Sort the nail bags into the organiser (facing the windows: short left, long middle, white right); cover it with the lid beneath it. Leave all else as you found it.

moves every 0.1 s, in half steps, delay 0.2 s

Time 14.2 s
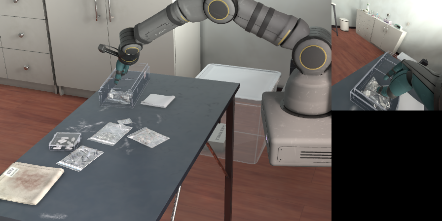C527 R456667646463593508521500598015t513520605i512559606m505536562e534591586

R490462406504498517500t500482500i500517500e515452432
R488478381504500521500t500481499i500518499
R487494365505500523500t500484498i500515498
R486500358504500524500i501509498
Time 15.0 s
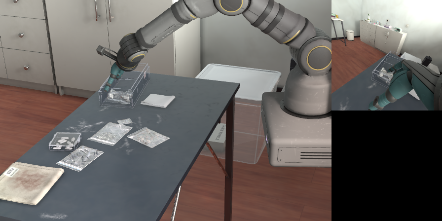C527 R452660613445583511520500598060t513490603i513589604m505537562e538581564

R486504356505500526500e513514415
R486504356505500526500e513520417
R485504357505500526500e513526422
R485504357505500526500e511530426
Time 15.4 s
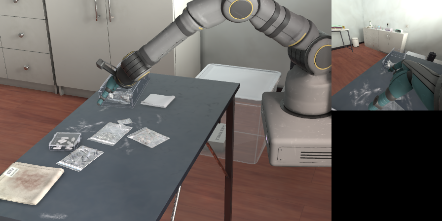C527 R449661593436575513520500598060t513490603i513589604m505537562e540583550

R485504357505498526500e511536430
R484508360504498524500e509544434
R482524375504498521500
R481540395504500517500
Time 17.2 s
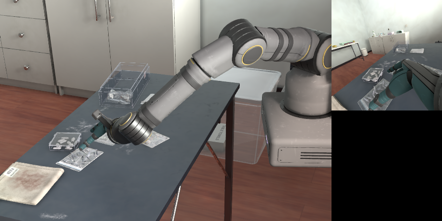C527 R441674554420557516520500598054t513494604i512584605m505537562e538604533

R474560508500504500500t500503500i500496500
R476554507500504500500i500495500
R478548507500504500500t500502499i500494500
R484532505t500503500i500495500
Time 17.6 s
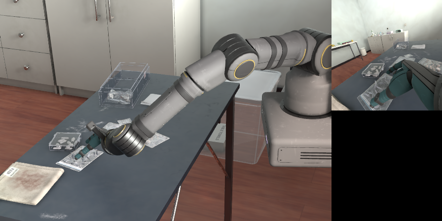C527 R438681555420558518522500598047t513498605i513578605m505537562e534615536

R492518503t500504500i500495500
Rt500504500i500495500
Rt499504500i500495500
Rt499504500i500495500
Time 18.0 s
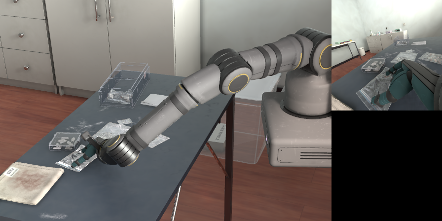C527 R435687555420558519523500597040t513501605i513572605m505537562e532621538

Rt499504500i500495500
Rt499504500i500495500
Rt499504500i500495500
Rt499504500i500495500
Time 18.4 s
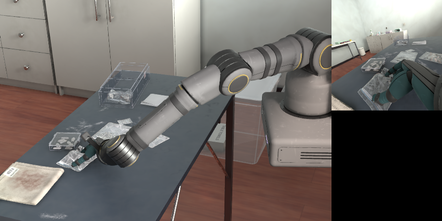C527 R435687555420558519523500597034t514505605i513566605m505537562e532621538

Rt499504500i500495500
Rt499504500i500495500
Rt499505500i500495500
Rt499505500i499495500
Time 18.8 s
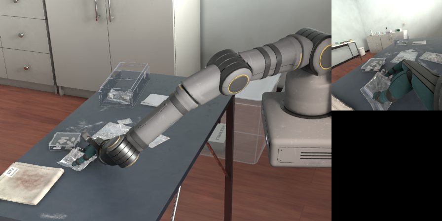C527 R435687555420558519523500597028t514509605i513561605m505537562e532621538

Rt498505500i499495500
Rt499505500i500495500
Rt499505500i500494500
Rt499506500i500494500
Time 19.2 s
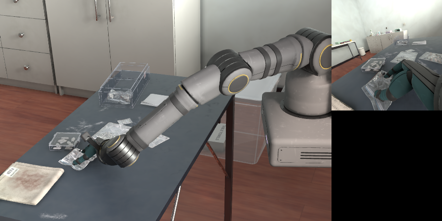C527 R435687555420557519523500597020t514513605i513556606m505537562e532621538

Rt499506500i500494500
Rt499506500i501493500
Rt499507500i501493500
Rt499507500i501493499
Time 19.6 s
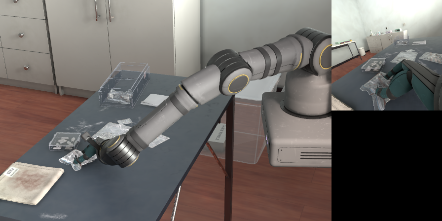C527 R435687555420557519523500597012t514519605i513550606m505537562e532621538

Rt499507499i501492498
Rt499508499i501493498
Rt499508499
Rt499505499
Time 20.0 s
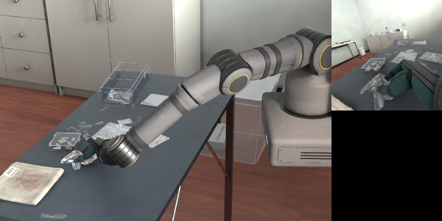C527 R435687555420558519523500597003t514524605i514543605m505537562e532621538

Rt499511497i501490497m500500499
Rt500516495i503485494m500500497
Rt500517494i503484493
R499488503m500500497
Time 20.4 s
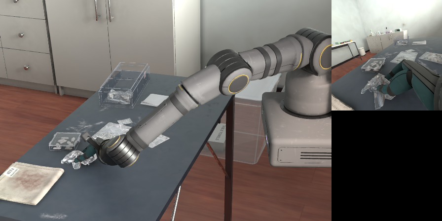C527 R435687555420558519523500597001t514526605i514542605m505537562e532621538

R499472503m500500497
R498444501
R498416501m500500497e514434488
R501394504e516418492
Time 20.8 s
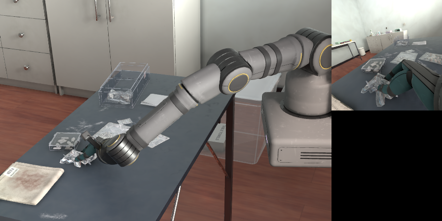C527 R435685555420558519523500597000t513526605i514541605m505537558e533618537

R502384511m500500498e519410497
R508388533499500496500m500500498e519402514
R512396559497500492500e520400523
R519420591496500486500m500501498e519406536
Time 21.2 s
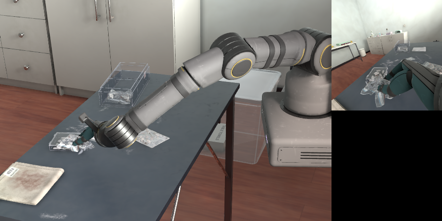C527 R435669556420558519523500597000t512526605i514541605m505537555e535605537

R526446615496500483500
R529470632497500481500
R530484640496500479500
R533492644496500479500
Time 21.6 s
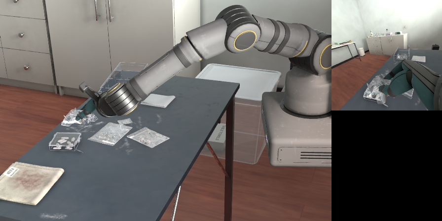C527 R438657569424563517523500597000t510527604i514541605m505538553e538591543

R533494644496500479500
R533496644496500479500
R530496643496500479500e499476568
R531496645495500477500e499482570
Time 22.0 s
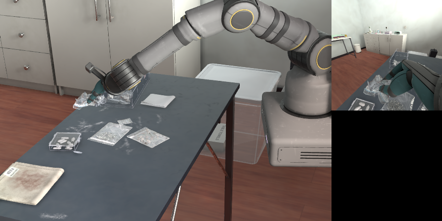C527 R443656591432572516522500597000t509527604i514541605m505538553e538584553

R531496645494500480500
R533496644494498480500
R533496644494498480500
R531494645496498479500
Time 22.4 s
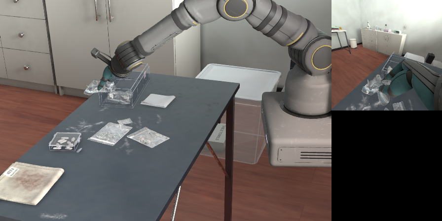C527 R448656613441579514522500597000t510527604i514541605m505538553e538582564

R531494645496500479500
R531496645496500479500
R533496644496500479500
R531496638494498480500
